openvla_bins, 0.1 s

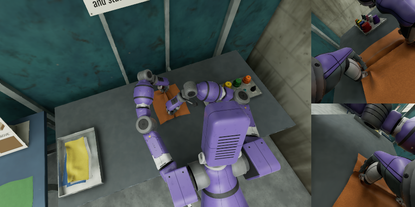R 109 57 1060, 7 46 88, -95 30 -8, 0, tips 18 42 122, 23 55 125, 6 47 125, -11 43 56. L 57 -90 1141, 8 46 89, -95 30 -6, 0, tips 17 -39 123, 24 -55 125, 4 -49 126, -10 -43 55. Base. Camera 989, -8 -46 -88

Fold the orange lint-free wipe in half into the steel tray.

128 126 124 128 129 128 0 128 128 128 128 128 128 128 128 128 128 128 128 128 127 124 127 127 129 1 128 128 128 128 128 128 128 128 128 128 128 128 128 128 128
